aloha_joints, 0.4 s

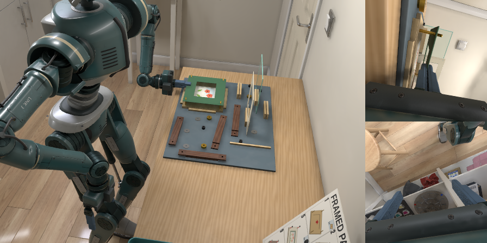R joints 74 86 -125 129 -130 54 -123, 222 -352 16, 0 -1 -100, 1 100 -1, 110. L joints -20 69 -66 102 94 90 -122, 250 417 48, 98 20 0, 0 -1 100, 1. Torso joints 459. Base. Camera 693 -1023 1003, -24 75 -61, 94 33 4
[-0.346, 1.211, -1.157, 1.785, 1.640, 1.567, -2.130, 0.01, 1.284, 1.508, -2.187, 2.255, -2.263, 0.938, -2.142, 1.00, 0.459, 0.000, 0.000, 0.000]

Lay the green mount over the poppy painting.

[-0.340, 1.189, -1.157, 1.751, 1.634, 1.561, -2.118, 0.00, 1.284, 1.508, -2.187, 2.255, -2.264, 0.938, -2.142, 1.00, 0.459, 0.000, 0.000, 0.000]
